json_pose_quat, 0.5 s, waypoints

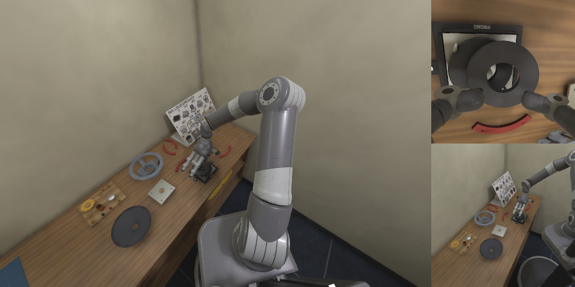R 523 124 105, -18 22 -96, -63 72 28, 39, tips 0 -32 158, 30 124 157, 0 30 160, -30 125 157. Base. Camera 16 141 864, 64 -13 -75, -20 -98 0
{"arm": {"position": [0.523, 0.124, 0.105], "rotation": [0.047, 0.347, -0.927, -0.134], "gripper": 0.039, "thumb": [0.000, -0.032, 0.158], "index": [0.030, 0.124, 0.157], "middle": [0.000, 0.030, 0.160], "ring": [-0.030, 0.125, 0.157]}, "base": [0.000, 0.000, 0.000]}

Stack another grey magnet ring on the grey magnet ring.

{"arm": {"position": [0.524, 0.124, 0.106], "gripper": 0.148, "thumb": [0.000, -0.089, 0.177], "index": [0.030, 0.096, 0.176], "middle": [0.000, 0.090, 0.178], "ring": [-0.030, 0.091, 0.178]}}
